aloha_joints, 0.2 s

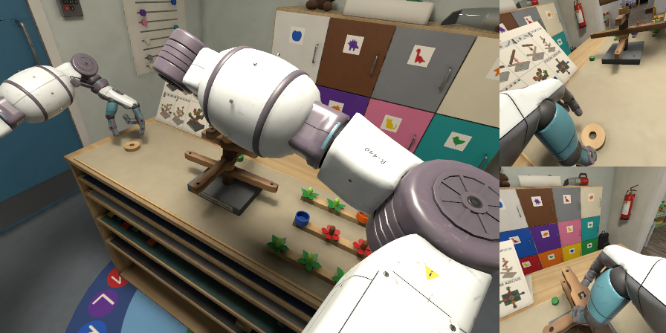R joints 140 23 -83 102 -123 98 -49, 819 69 269, 38 36 -85, 69 -72 0, 25, tips 21 26 153, 22 89 155, 9 56 78. L joints 111 56 -55 56 108 -89 -44, 835 526 77, -19 -17 -97, -67 74 0, 46, tips 21 -13 153, 22 -103 155, 9 -54 92. Torso joints 270. Base. Camera 277 -255 572, 73 34 -59, 46 -88 7
[1.941, 0.980, -0.965, 0.976, 1.879, -1.552, -0.768, 0.38, 0.021, -0.013, 0.153, 0.022, -0.103, 0.155, 0.009, -0.054, 0.092, 2.446, 0.398, -1.448, 1.783, -2.146, 1.716, -0.862, 0.21, 0.021, 0.026, 0.153, 0.022, 0.089, 0.155, 0.009, 0.056, 0.078, 0.270, 0.000, 0.000, 0.000]

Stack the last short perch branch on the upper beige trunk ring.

[1.941, 0.980, -0.964, 0.975, 1.879, -1.552, -0.769, 0.38, 0.021, -0.013, 0.153, 0.022, -0.103, 0.155, 0.009, -0.054, 0.093, 2.431, 0.401, -1.458, 1.795, -2.160, 1.709, -0.849, 0.08, 0.023, 0.050, 0.148, 0.026, 0.066, 0.149, 0.009, 0.056, 0.078, 0.270, 0.000, 0.000, 0.000]
